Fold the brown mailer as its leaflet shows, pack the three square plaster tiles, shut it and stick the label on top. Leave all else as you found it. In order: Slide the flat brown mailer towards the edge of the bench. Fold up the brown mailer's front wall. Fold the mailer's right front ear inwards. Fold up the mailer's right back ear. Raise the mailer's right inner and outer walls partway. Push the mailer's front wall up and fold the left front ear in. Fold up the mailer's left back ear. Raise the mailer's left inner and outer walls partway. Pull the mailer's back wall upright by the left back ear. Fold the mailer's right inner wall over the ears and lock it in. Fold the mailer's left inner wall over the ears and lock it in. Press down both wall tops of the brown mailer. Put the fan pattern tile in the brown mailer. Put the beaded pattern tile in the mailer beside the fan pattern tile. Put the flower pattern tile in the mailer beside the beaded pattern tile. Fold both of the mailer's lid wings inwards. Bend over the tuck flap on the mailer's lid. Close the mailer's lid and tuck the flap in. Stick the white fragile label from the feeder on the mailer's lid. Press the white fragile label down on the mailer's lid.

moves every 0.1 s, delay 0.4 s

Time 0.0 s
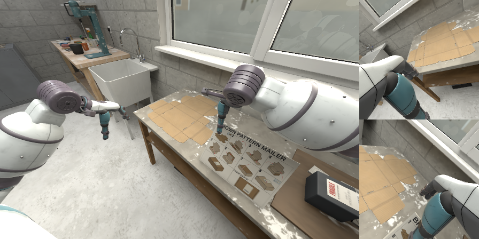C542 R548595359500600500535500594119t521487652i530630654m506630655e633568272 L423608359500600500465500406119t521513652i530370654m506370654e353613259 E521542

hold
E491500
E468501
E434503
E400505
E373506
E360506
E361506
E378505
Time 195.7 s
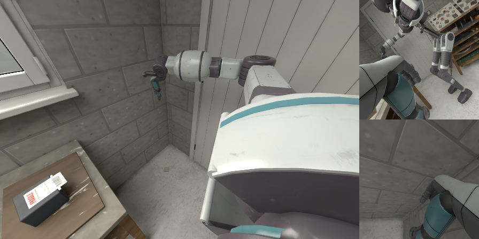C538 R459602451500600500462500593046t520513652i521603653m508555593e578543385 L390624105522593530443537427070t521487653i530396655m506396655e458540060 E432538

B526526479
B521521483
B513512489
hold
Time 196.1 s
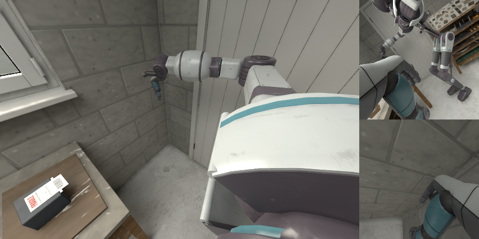C538 R459602451499600500462500593046t520513652i521603653m508555593e578543384 L389624105522593530443537427070t521487653i530396655m506396655e458540060 E432538

hold
hold
hold
hold
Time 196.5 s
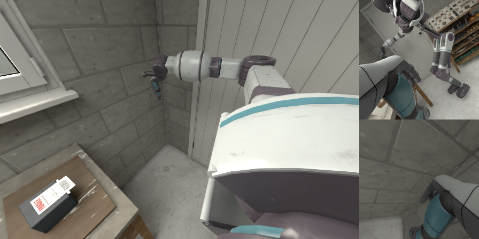C538 R459602451500600500462500593046t520513652i521603653m508555593e579543385 L390624105523593530443538427070t521487653i530396655m506396655e459540061 E432538

hold
hold
hold
hold
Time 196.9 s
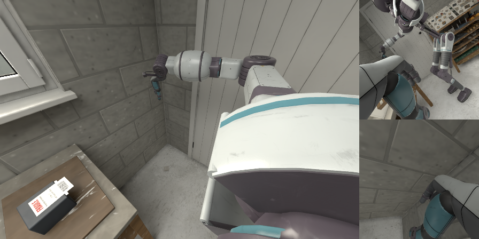C538 R459602451500600500462500593046t520513652i521603653m508555593e578543385 L390624105522593530443537427070t521487653i530396655m506396655e458540061 E432538

R500502500 L500502500
R500506500e500503500 L500506500e499502501
R500510500e499506500 L500510500e498505501
R500513500e499510500 L500512500e498509502
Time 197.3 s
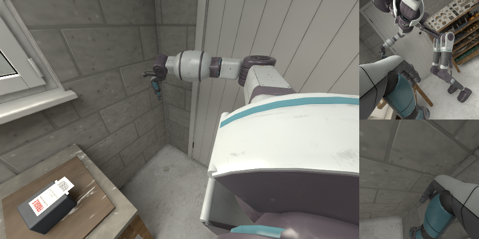C538 R459602451500600500462500593046t520513652i521603653m508555593e578543385 L389624105522593530443537427070t521487653i530396655m506396655e458540060 E432538

R500515500e499512500 L500515500e498511502
R500520499e499513500 L501519500e498513502
R500522500500500500500e499513500 L500521500e496513502
R500521500e499513500 L500521500e496513502
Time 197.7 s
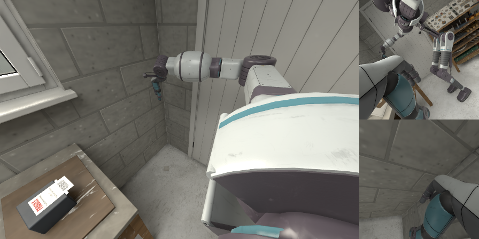C538 R460603451500600500462500593046t520513652i521603653m508555593e579542384 L390625105522593530443537427070t521487653i530396655m506396655e458539061 E432538

R500518501e499513500 L500519500e497513502
R500517500e499514500 L500517500e498514501
R501520500e499515500 L500519500e497515501
R500519500500500500500e500515500 L500519500e497514501
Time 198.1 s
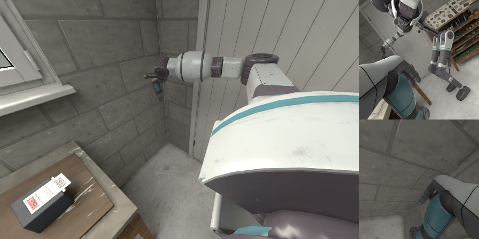C538 R462604450500600500462500593046t520513652i521603653m508555593e580541384 L392626104522593530443537427070t521487653i530396655m506396655e458537061 E432538

R500516500e499513500 L500516500e498513501
R500515500e499512500 L500515500e498512501
R500517500e499513500 L500517500500500499500e497513502
R500520500e499516500 L500520499e497515502
